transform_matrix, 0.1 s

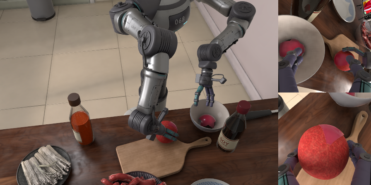R 334 -278 53, 6 58 -81, 98 14 17, 70, tips 0 -42 96, 8 39 97, -8 39 97. L 366 -137 118, 44 -56 -70, -17 -82 54, 69, tips 0 40 97, 8 -40 97, -8 -40 97. Camera 637 -669 783, -50 45 -74, 67 74 -1
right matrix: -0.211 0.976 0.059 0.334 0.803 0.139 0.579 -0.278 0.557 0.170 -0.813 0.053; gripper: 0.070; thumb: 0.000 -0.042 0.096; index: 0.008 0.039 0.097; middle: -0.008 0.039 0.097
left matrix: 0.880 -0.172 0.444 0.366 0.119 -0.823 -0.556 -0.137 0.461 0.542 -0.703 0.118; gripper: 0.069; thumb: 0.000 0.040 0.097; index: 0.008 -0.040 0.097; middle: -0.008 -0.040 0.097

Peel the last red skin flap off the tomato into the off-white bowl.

right matrix: -0.335 0.942 -0.033 0.335 0.760 0.290 0.582 -0.277 0.557 0.170 -0.813 0.054; gripper: 0.055; thumb: 0.000 -0.035 0.097; index: 0.008 0.034 0.098; middle: -0.008 0.035 0.099
left matrix: 0.909 -0.113 0.400 0.352 0.187 -0.747 -0.638 -0.153 0.371 0.655 -0.658 0.118; gripper: 0.063; thumb: 0.000 0.038 0.097; index: 0.008 -0.038 0.097; middle: -0.008 -0.038 0.097
